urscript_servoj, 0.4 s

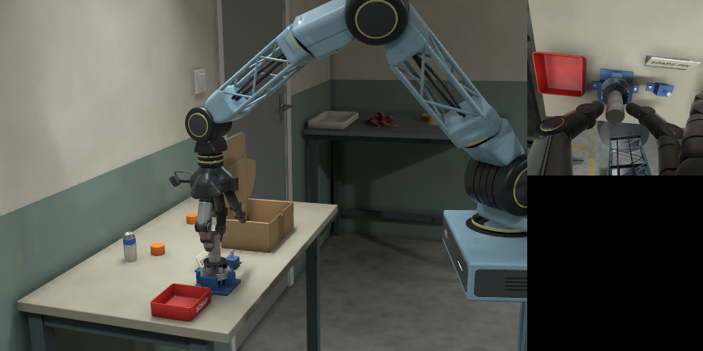R joints -32 37 -43 102 31 53 76, 722 9 127, 0 0 -100, -17 -98 0, 34, tips 0 -30 175, 30 122 159, 0 28 178, -30 122 159. Torso joints 468. Camera 410 1444 641, 13 -96 -24, -99 -12 -3
servoj([-0.5580, 0.6475, -0.7491, 1.7729, 0.5411, 0.9329, 1.3235])
rq_move(197)
set_thumb([0.000, -0.030, 0.175])
set_index([0.030, 0.122, 0.159])
set_middle([0.000, 0.028, 0.178])
set_ring([-0.030, 0.122, 0.159])
set_torso([0.468])

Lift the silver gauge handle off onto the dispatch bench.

servoj([-0.6688, 0.7233, -0.9229, 1.7729, 0.6784, 0.9928, 2.0164])
set_thumb([0.000, -0.029, 0.175])
set_index([0.030, 0.126, 0.156])
set_middle([0.000, 0.027, 0.178])
set_ring([-0.030, 0.125, 0.157])
